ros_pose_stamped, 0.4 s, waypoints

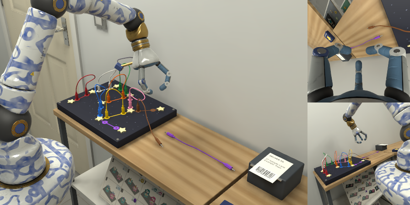R 513 -91 190, -11 -49 -87, 90 32 -29, 39, tips 0 -28 133, 23 14 133, -24 14 133. Base. Camera -247 -901 788, 59 63 -50, 72 -69 -2
pose: {position: {x: 0.5126, y: -0.0907, z: 0.1904}, orientation: {x: 0.531, y: 0.807, z: -0.243, w: 0.093}}
gripper: {position: 0.0389}
thumb: {thumb_x: 0.0000, thumb_y: -0.0277, thumb_z: 0.1330}
index: {index_x: 0.0235, index_y: 0.0136, index_z: 0.1328}
middle: {middle_x: -0.0240, middle_y: 0.0137, middle_z: 0.1325}
base: {forward: 0.0000, left: 0.0000, turn_left: 0.000}

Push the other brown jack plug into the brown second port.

pose: {position: {x: 0.5094, y: -0.0974, z: 0.0823}, orientation: {x: 0.181, y: 0.947, z: -0.265, w: 0.005}}
gripper: {position: 0.0391}
thumb: {thumb_x: 0.0000, thumb_y: -0.0276, thumb_z: 0.1330}
index: {index_x: 0.0236, index_y: 0.0139, index_z: 0.1331}
middle: {middle_x: -0.0245, middle_y: 0.0139, middle_z: 0.1322}
base: {forward: 0.0001, left: 0.0001, turn_left: 0.000}
